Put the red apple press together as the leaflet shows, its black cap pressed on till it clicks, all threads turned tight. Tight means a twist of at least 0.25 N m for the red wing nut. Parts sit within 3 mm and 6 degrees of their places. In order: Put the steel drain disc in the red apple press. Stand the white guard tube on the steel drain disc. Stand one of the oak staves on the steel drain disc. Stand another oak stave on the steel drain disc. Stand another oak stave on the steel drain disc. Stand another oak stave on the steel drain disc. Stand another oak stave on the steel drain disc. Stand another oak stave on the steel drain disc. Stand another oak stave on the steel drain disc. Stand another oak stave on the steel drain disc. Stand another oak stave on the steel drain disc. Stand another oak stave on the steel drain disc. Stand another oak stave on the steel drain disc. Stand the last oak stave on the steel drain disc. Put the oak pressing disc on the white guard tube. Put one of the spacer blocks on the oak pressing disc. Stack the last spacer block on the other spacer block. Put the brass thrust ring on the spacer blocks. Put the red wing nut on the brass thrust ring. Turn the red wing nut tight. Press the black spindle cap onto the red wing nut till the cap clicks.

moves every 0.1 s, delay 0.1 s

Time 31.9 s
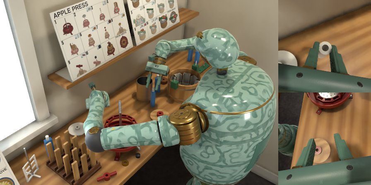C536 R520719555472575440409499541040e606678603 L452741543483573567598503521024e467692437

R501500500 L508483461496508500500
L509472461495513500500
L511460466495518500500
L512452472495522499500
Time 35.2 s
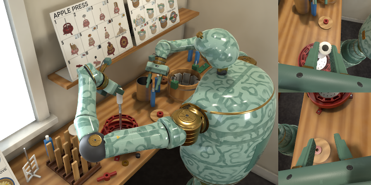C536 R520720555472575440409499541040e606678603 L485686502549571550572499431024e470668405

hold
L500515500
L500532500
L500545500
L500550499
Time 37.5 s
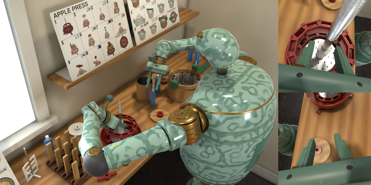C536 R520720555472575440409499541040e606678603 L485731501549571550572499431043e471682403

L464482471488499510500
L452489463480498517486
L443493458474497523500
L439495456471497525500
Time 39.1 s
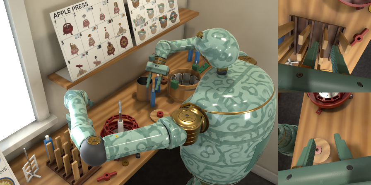C536 R520720555472575440409499541040e606678603 L445729471501600500577499436029e470670403

L500517499e500502500
L500522499
L501521499499501500500
L500513499
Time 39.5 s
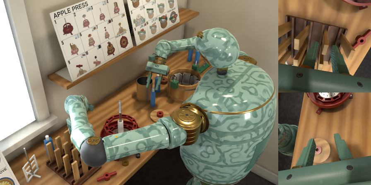C536 R520720555472575440409499541040e606678603 L445736471501600499577499436029e470671403

hold
hold
hold
L501500500501500500472
hold
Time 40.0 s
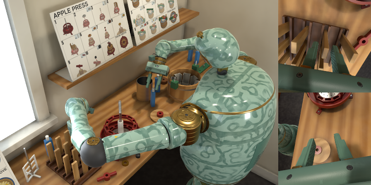C536 R520720555472575440409499541040e606678603 L445738471501600499577498436029e470673404

hold
hold
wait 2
L500485500
L501471501500501500500
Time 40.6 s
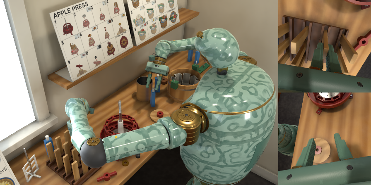C536 R520720555472575440409499541040e606678603 L445736471501600500576499436009e470672404

L506465508500508500500
L513466516500517500500
L520463528499528500500
L526461536499536500500
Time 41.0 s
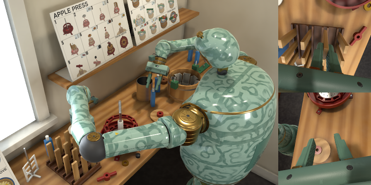C536 R520720555472575440409499541040e606678603 L448724475501600500565499424009e470668405

L530459540500541500500
L532459541501542500500
L533461541501541500500
L535464539500539500500
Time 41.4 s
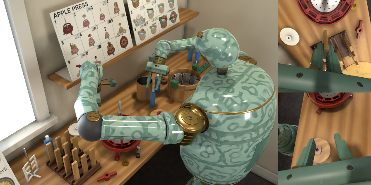C536 R520720555472575440409499541040e606678603 L460707492500600499512499401009e467659418

L534472533500532500500
L533481527500526500500
L534488523500522499500
L538491521500521500500
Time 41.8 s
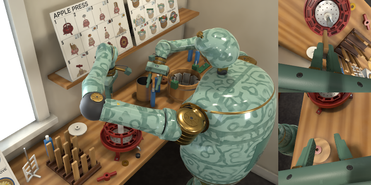C536 R520720555472575440409499541040e606678603 L476696506500600499464499407009e468649435

L543497519500521500500
L545503515501521500500
L535513510501516499500
L520521505500510499500
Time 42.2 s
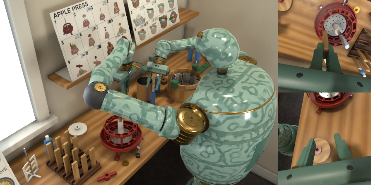C536 R521720555472575440409499541040e606678603 L492696513499600499441499419009e469647443

L509526502
L502525500
L501516499
hold
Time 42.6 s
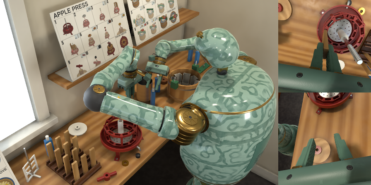C536 R520720555472575440409499541040e606678603 L495707514500600499436499423009e468652446

hold
hold
L498503499
L497508499
L498511500
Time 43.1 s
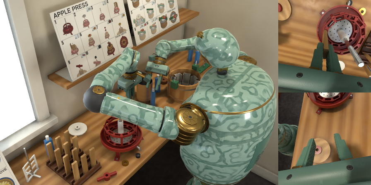C536 R520720555472575440409499541040e606678603 L495707513500600499436499423009e468653446

L500510500
hold
hold
L500500500
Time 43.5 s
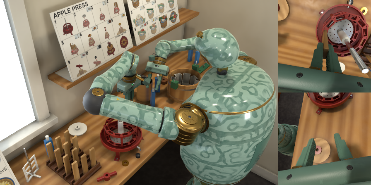C536 R520720555472575440409499541040e606678603 L494711513500600499436499423009e468656446

hold
hold
hold
L501514499
L500528499
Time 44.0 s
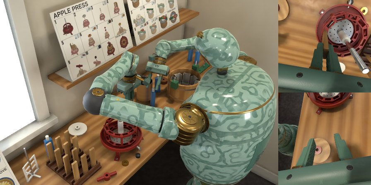C536 R520719555472575440409499541040e606678603 L495713513500600499436499423009e467657446

L500534500
L500530500
L501524500
L500518499
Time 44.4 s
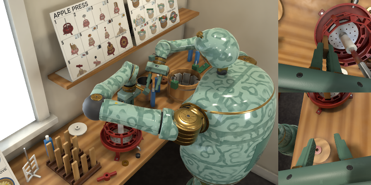C536 R520720555472575440409499541040e606678603 L494726513500600499436499423009e466664447

L500510499
hold
hold
hold
L501500500500500500519
